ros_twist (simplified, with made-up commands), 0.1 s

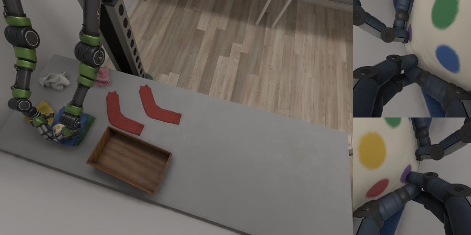R 733 -37 867, 59 64 -49, 33 36 87, 0, tips 0 2 141, 12 2 145, -12 2 145. L 734 20 867, 58 -65 -49, -32 37 -87, 0, tips 0 -1 142, 12 -2 144, -12 0 145. Base. Camera 740 733 1835, -33 -9 -94, -28 96 1

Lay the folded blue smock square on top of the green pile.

right_twist: {linear: {x: 0.000, y: 0.000, z: 0.000}, angular: {x: 0.00, y: 0.00, z: 0.00}}
right_gripper: {position: 0.000}
right_thumb: {thumb_x: 0.000, thumb_y: 0.000, thumb_z: 0.000}
right_index: {index_x: 0.000, index_y: 0.000, index_z: 0.000}
right_middle: {middle_x: 0.000, middle_y: 0.000, middle_z: 0.000}
left_twist: {linear: {x: 0.000, y: 0.000, z: 0.000}, angular: {x: 0.00, y: 0.00, z: 0.00}}
left_gripper: {position: 0.000}
left_thumb: {thumb_x: 0.000, thumb_y: 0.000, thumb_z: 0.000}
left_index: {index_x: 0.000, index_y: 0.000, index_z: 0.000}
left_middle: {middle_x: 0.000, middle_y: 0.000, middle_z: 0.000}
cmd_vel: {linear: {x: 0.000, y: 0.000}, angular: {z: 0.00}}
